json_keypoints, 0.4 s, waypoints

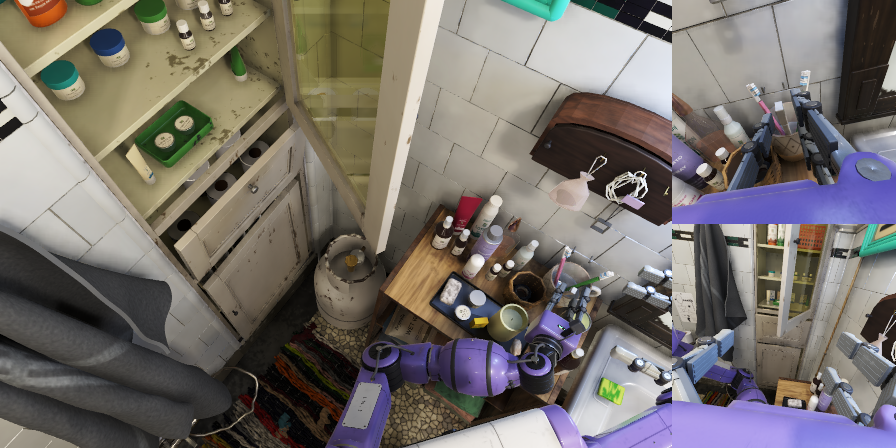R 322 -297 528, 64 76 -12, 75 -65 -11, 128. L 452 -442 151, 68 -69 -25, -72 -70 0, 32. Camera 194 178 1224, 45 -7 -89, -15 -99 0
{"right": {"points": [245.4, -388.4, 543.0, 266.6, -249.2, 536.5, 377.7, -345.5, 520.4]}, "left": {"points": [371.0, -359.1, 180.8, 433.5, -460.4, 151.0, 470.6, -424.4, 151.2]}}

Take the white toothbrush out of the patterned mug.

{"right": {"points": [245.9, -389.0, 542.6, 266.5, -249.7, 536.4, 378.2, -345.6, 520.9]}, "left": {"points": [372.5, -360.4, 180.1, 446.4, -450.8, 150.4, 460.7, -436.9, 150.5]}}
